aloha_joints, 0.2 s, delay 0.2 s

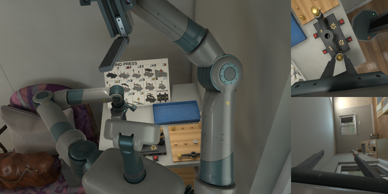R joints 143 -8 -47 63 51 86 53, -2 -6 1904, -93 -35 9, 1 -25 -97, 128. L joints 82 70 -84 129 -94 90 163, 452 361 1012, 0 0 -100, -97 -24 0, 35. Torso joints 783. Base. Camera -316 -307 2119, 63 41 -66, 49 -87 -7
[1.423, 1.218, -1.473, 2.249, -1.640, 1.568, 2.843, 0.27, 2.504, -0.148, -0.821, 1.107, 0.886, 1.507, 0.927, 1.00, 0.783, 0.000, 0.000, 0.000]

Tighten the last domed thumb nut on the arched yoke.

[1.420, 1.219, -1.470, 2.252, -1.642, 1.568, 2.541, 0.03, 2.503, -0.148, -0.821, 1.107, 0.886, 1.507, 0.927, 1.00, 0.783, 0.000, 0.000, 0.000]
